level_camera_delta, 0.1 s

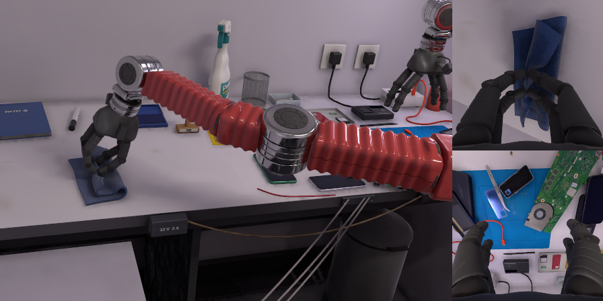R 548 451 1280, 0 100 0, -95 0 -31, 126, tips 18 -74 147, 18 74 147, -18 74 147, -18 -74 147. L -228 559 1000, -38 93 3, 86 34 39, 1, tips 18 8 146, 18 -9 146, -18 -11 146, -18 6 146. Camera 1358, 4 45 89, 100 -10 0

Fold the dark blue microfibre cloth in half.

R500500500 L501495501500500500525t500515500i500487500m500488500r500517500
